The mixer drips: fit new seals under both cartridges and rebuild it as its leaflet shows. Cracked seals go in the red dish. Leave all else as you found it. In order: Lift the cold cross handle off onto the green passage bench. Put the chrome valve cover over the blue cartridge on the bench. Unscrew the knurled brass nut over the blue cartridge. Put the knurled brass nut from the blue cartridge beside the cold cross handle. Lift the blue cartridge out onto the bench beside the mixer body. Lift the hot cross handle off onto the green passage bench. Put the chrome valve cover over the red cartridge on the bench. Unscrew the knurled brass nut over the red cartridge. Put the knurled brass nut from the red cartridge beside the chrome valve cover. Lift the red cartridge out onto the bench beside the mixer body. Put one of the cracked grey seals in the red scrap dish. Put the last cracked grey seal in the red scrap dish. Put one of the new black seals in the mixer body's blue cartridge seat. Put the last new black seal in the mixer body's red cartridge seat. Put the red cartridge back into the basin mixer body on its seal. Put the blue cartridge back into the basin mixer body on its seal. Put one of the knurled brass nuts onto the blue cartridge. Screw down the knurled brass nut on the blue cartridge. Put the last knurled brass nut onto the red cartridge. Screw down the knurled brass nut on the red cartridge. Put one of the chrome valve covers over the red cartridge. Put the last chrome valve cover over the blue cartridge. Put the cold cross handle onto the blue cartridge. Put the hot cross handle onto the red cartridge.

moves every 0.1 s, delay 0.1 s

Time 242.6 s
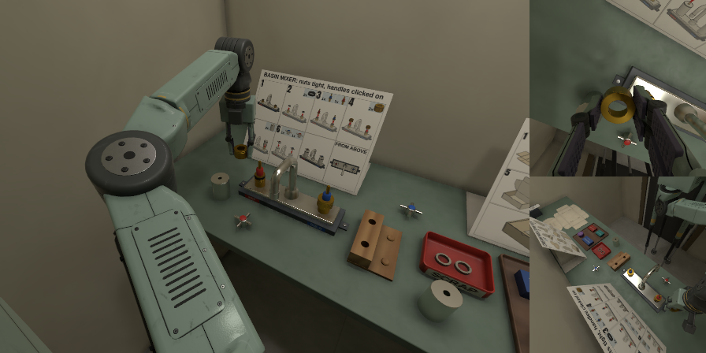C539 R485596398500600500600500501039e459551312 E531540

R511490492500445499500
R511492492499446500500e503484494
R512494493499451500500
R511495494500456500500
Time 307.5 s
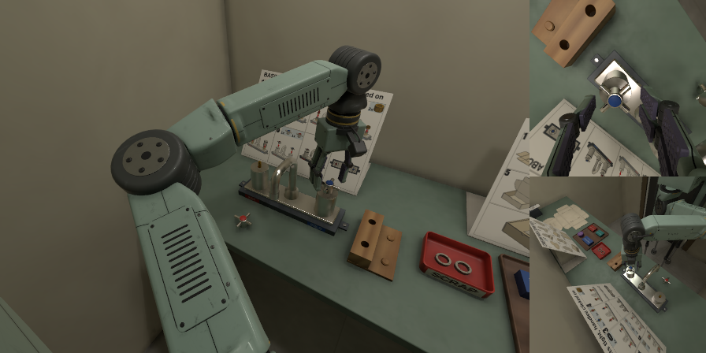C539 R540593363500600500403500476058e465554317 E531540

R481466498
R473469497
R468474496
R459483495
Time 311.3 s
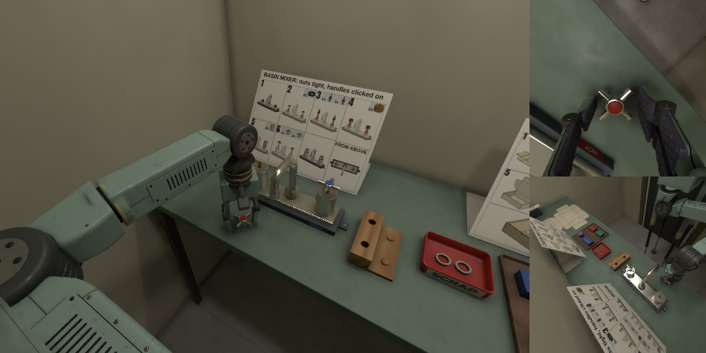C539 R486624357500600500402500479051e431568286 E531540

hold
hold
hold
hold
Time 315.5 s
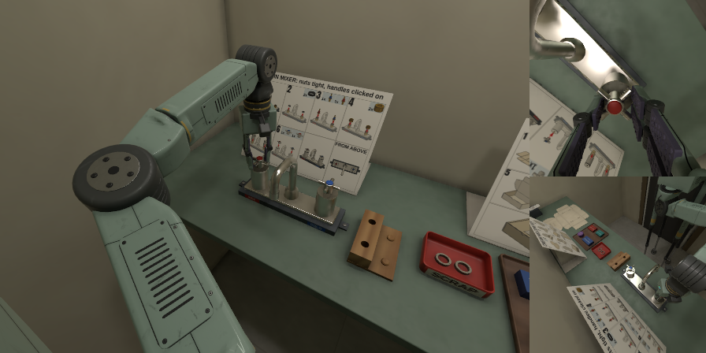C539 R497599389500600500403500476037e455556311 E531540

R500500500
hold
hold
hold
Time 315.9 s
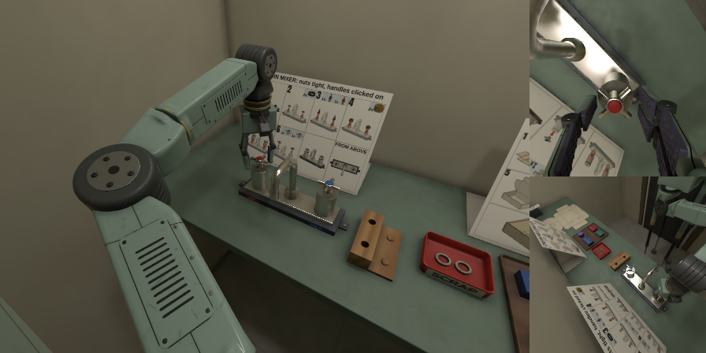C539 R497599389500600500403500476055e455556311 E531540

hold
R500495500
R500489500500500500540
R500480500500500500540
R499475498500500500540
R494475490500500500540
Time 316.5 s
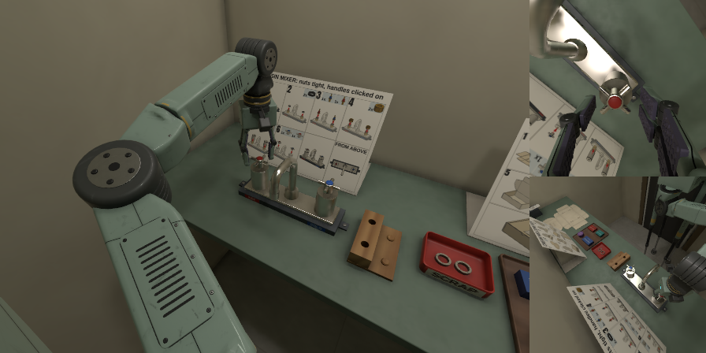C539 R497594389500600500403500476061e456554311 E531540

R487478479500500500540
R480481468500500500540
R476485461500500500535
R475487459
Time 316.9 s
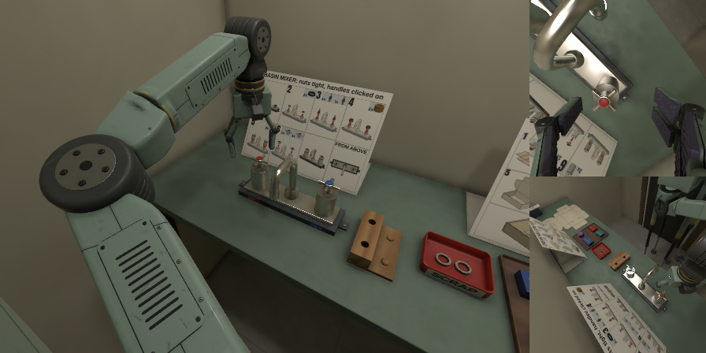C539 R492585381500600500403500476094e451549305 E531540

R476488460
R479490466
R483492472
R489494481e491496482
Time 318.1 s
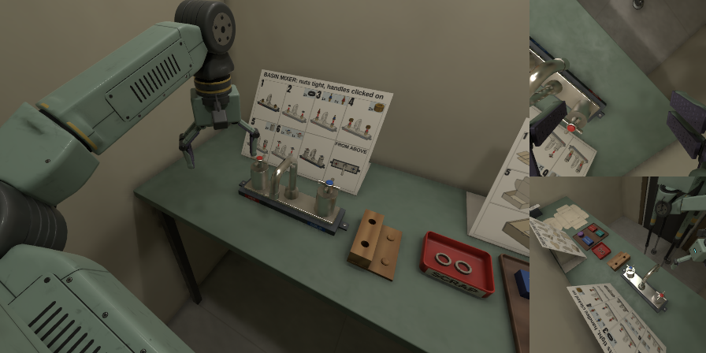C539 R479578359500600500403500476120e437547285 E531540

hold
hold
hold
hold
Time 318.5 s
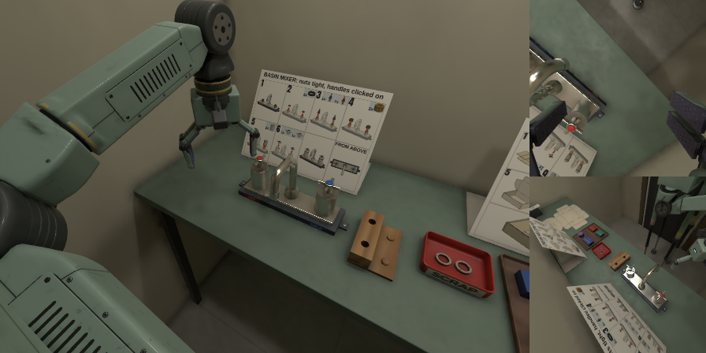C539 R479578359500600500403500476120e437547285 E531540

done
